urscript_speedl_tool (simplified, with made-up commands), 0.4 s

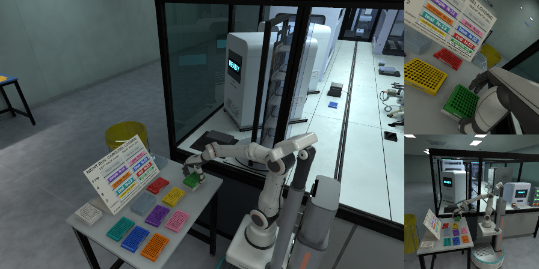R -62 1039 1148, 0 100 0, -77 -1 63, 91, tips 21 10 177, 34 122 178, 9 122 178, -14 57 88, -31 56 81. Base. Camera 1094, 0 53 85, 100 1 0

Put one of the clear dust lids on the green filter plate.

speedl(in_tool([0.001, 0.060, -0.052, 0.00, 0.00, -0.02]), a=5)
rq_move(70)
set_thumb([0.000, -0.013, 0.000])
set_index([0.000, 0.014, 0.000])
set_middle([0.000, 0.014, 0.000])
set_ring([0.000, 0.000, 0.011])
set_little([0.000, 0.000, 0.006])
set_base([0.000, 0.000, 0.000])
